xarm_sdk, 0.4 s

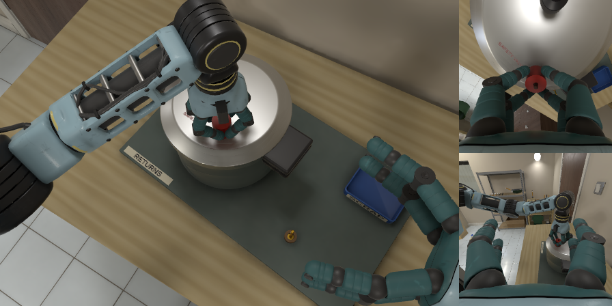R 475 -90 436, -1 100 -7, 100 1 -4, 112, tips 19 -66 131, 19 66 131, -19 66 131, -19 -66 131. L 589 134 212, 0 0 -100, 67 -74 0, 16, tips 19 16 130, 19 -16 131, -19 -7 129, -19 9 129. Base. Camera 344 -61 807, 32 24 -92, 52 -86 -5
right.set_servo_cartesian([475.5, -90.5, 436.3, -148.2, -85.3, 58.7])
right.set_gripper_position(850)
right.move_thumb(18.6, -65.9, 131.2)
right.move_index(18.6, 65.7, 131.2)
right.move_middle(-18.6, 65.7, 131.2)
right.move_ring(-18.6, -65.7, 131.2)
left.set_servo_cartesian([589.2, 133.7, 212.0, -179.8, 0.1, 42.1])
left.set_gripper_position(118)
left.move_thumb(19.3, 15.6, 130.0)
left.move_index(18.6, -16.2, 130.9)
left.move_middle(-18.6, -6.7, 128.8)
left.move_ring(-18.6, 9.5, 129.4)
base.move(0.0, 0.0, 0.0)

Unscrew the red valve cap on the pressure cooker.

right.set_servo_cartesian([475.5, -90.1, 436.3, -149.1, -85.3, 59.5])
left.set_servo_cartesian([589.5, 134.5, 212.2, -179.8, 0.1, 42.1])
left.set_gripper_position(56)
left.move_thumb(18.5, 13.3, 130.0)
left.move_index(18.6, -7.0, 128.9)
left.move_middle(-18.6, -2.3, 128.8)
left.move_ring(-18.6, 3.0, 128.7)
